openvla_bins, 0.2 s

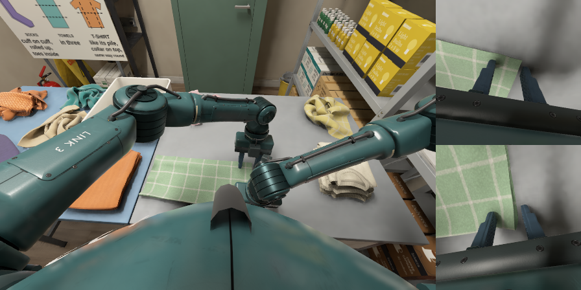R 92 172 525, -4 48 87, 100 9 0, 42. L 103 69 607, -7 77 63, 99 10 -2, 42. Base. Head 3 51. Camera 1351, 0 -63 -78

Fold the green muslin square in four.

128 129 128 128 128 128 86 128 128 128 128 128 128 86 128 128 128 128 128
